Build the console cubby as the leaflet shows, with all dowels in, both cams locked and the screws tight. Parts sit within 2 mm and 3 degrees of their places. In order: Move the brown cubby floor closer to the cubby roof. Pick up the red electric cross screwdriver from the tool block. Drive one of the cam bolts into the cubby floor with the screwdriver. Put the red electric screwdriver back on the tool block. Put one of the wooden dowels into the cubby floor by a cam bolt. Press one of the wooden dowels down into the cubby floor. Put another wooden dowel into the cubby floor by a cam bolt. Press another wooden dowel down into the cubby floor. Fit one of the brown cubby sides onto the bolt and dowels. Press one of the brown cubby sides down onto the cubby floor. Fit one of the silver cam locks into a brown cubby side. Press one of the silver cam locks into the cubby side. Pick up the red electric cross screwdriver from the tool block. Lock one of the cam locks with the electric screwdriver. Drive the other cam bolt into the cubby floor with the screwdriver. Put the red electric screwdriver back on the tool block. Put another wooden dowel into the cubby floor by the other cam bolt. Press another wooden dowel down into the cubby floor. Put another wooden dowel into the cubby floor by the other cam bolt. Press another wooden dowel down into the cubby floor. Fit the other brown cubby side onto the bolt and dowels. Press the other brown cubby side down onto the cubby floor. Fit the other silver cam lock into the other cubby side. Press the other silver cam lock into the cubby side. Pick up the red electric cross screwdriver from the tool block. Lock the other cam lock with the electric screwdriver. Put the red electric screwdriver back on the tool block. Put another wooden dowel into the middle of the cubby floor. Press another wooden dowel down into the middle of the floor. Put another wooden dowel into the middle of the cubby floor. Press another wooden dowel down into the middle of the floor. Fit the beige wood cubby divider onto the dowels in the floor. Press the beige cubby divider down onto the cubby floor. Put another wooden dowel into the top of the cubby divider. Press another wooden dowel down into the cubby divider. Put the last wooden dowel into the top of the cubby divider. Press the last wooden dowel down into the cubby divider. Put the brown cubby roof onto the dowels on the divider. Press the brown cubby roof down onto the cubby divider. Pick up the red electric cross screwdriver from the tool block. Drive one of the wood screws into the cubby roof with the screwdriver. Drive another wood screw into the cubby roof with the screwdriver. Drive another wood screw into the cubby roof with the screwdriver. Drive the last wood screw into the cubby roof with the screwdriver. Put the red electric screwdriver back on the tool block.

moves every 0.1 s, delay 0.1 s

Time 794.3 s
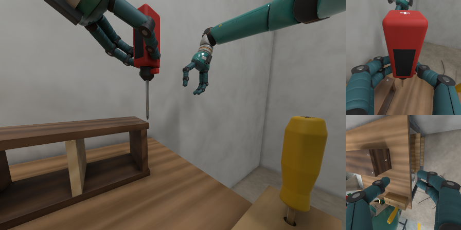C508 R519487370463591479576542549054t500464645i512535647m488535647e584443323 L485478312554544572579501439035t500526645i512473646m488474646e391438231

hold
hold
hold
L500502500
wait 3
B496500500
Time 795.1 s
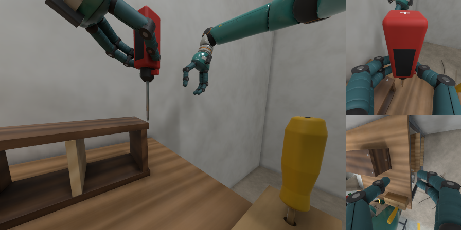C508 R519487370463591479576542549054t500464645i512535647m488535647e584443323 L485479312554544572580501439035t500526645i512473646m488474646e391439231

B485500500
B470500501
B456500501
B447500501
L501498497 B444500501
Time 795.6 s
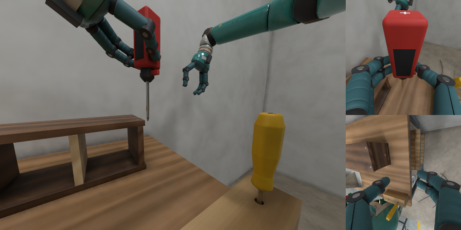C508 R519487371463591478576542549054t500464645i512535647m488535647e584443323 L485479313554544571579500439035t500526645i512473646m488474646e392439231

B446500501
B453500501
B464500501
B479500500
hold
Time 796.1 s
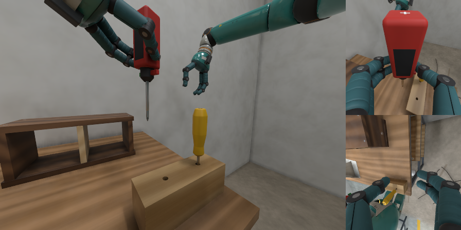C508 R519487370463590479576542549054t500464645i512535647m488535647e583443324 L485479312554544572580501439035t500526645i512473646m488474646e391439232

hold
hold
hold
hold
hold
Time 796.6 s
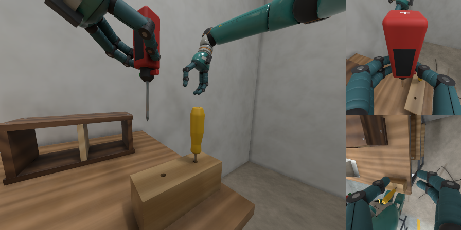C508 R519487371463591479576542549054t500464645i512535647m488535647e584443323 L485479312554544572580501439035t500526645i512473646m488474646e391439231

hold
Lt500465484i500530488m500530487
hold
hold
L502501496500503500500
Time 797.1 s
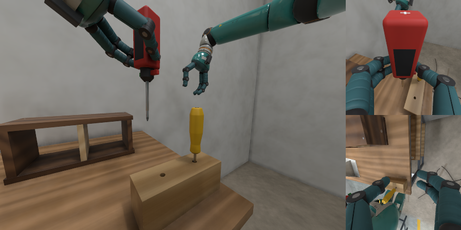C508 R519487370463591479576542549054t500464645i512535647m488535647e584443323 L485479312554544572580501439035t500526645i512473646m488474646e391439231

L504503492500506500500
L508506486501511499500
L512510480501517499500
L514516476501522499500
L514520477502523498500
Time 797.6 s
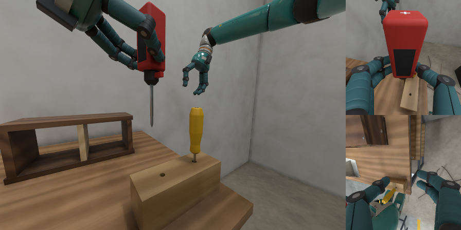C508 R519487371463591479576542549054t500464645i512535647m488535647e584443323 L489482306566543562568501427035t500526645i512473646m488474646e390438229

L509523485501518498500
L503523493501512498500
L501519498500506499500
L500514499500502500500
hold
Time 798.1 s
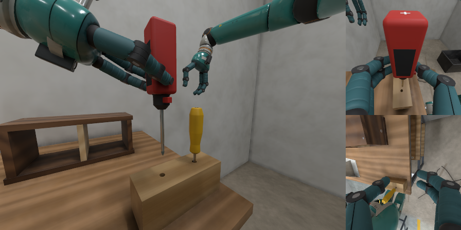C508 R519487371463591479576542549054t500464645i512535647m488535647e584443323 L493493299582539542545501411035t500526645i512473646m488474646e393436232

L500501499
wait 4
L500499500
hold
L500499500
hold
hold
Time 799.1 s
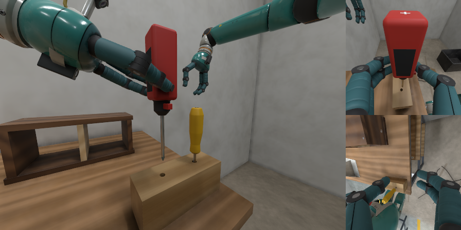C508 R519487370463591479576542549054t500464645i512535647m488535647e584443323 L493495299582540541545501411035t500526645i512473646m488474646e393438233

L500505500
L499510500
L499513501501500501500
L500513500
L500513500
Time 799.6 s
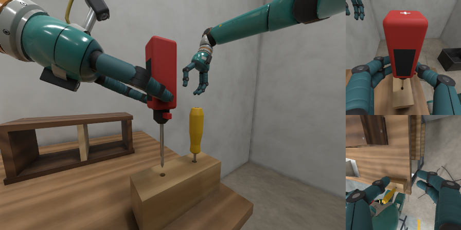C508 R519487370463591479576542549054t500464645i512535647m488535647e584443323 L493500299582540542545502411035t500526645i512473646m488474646e391442234

L500512500
L500514500
L500518500
L499523500
L499526499
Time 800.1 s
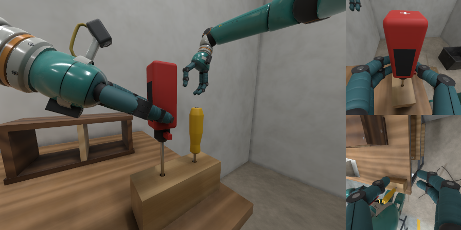C508 R519487370463591479576542549054t500464645i512535647m488535647e584443323 L493508299582540542545502411035t500526645i512473646m488474646e389452236

L500521499t500466485i500531487m500531486
L500515500
L500510500
L500508499
hold
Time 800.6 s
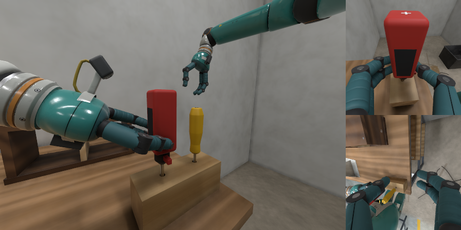C508 R519487370463591479576542549054t500464645i512535647m488535647e584443323 L493518299582540542545502411035t500527645i512474646m488475646e388464237

L500501500
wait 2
Lt500473490i500523492m500523491
Lt500490498i500508498m500508498
Lt500501500i500499500m500499500
Lt500502500i500498500m500498500
Lt500503500i500497500m500497500
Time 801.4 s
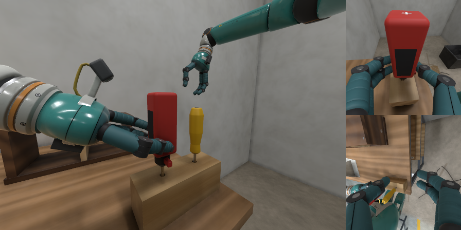C508 R519487371463591479576542549054t500464645i512535647m488535647e584443323 L493518299582540542545502411038t500528646i512473646m488474646e388465237

Lt500503500i500496500m500497500
Lt500508499i500492500m500492500
Lt500506500i500494501
Lt500504500
hold
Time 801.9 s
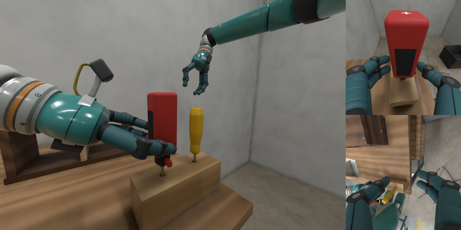C508 R519487370463591479576542549054t500464645i512535647m488535647e584443323 L493518299582540542545502411054t500536645i512465647m488465646e387465237

Lt500501500m500499501
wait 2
L495498497
L489495494
L482491491
L478488489
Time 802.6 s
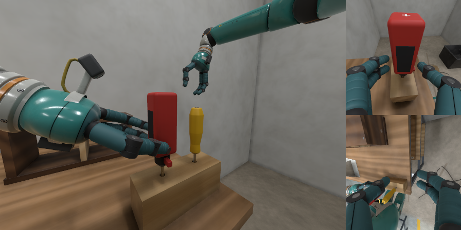C508 R519487370463591479576542549054t500464645i512535647m488535647e584443323 L490517297582540542545502411056t500537645i512464647m488464647e386463235

L477486488
L478482488e498467480
L482470490e502458478
L486458492e508450477
L491455495
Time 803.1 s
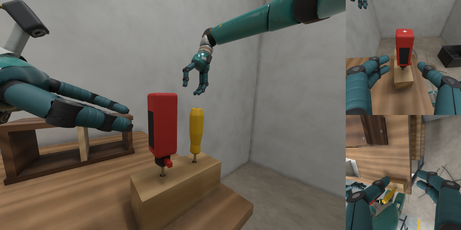C508 R519487370463591479576542549054t500464645i512535647m488535647e584443323 L478505291582540542545502411056t500537645i512464647m488464647e384445223

L495457497
L498468499
L499481500
L500492501
hold
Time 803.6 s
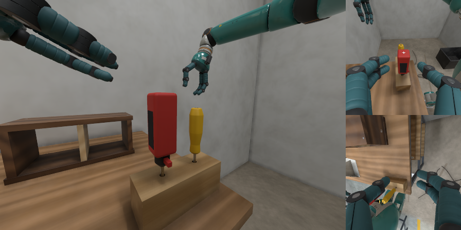C508 R519487370463591479576542549054t500464645i512535647m488535647e584443323 L476488290581540542545502411056t500537645i512464647m488464647e390425214

L500500500
hold
hold
hold
hold
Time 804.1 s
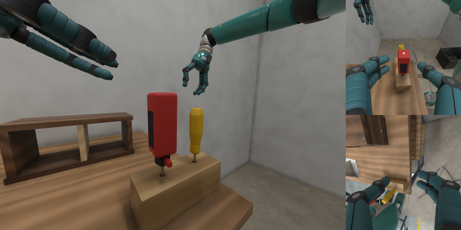C508 R519487370463591479576542549054t500464645i512535647m488535647e584443323 L476488290582540542545502411056t500537645i512464647m488464647e390425214

hold
hold
hold
hold
hold
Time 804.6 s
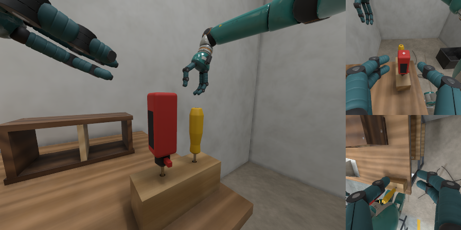C508 R519487370463591479576542549054t500464645i512535647m488535647e584443323 L476488290582540542545502411056t500537645i512464647m488464647e390425214

done
